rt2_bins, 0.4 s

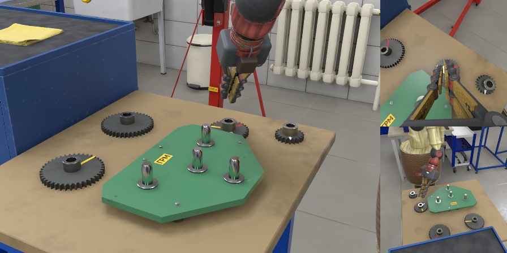R 534 82 115, 47 -34 -82, -58 -81 0, 3. Camera -48 838 480, 61 -66 -43, -73 -68 0

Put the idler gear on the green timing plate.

0 133 119 112 128 128 119 148
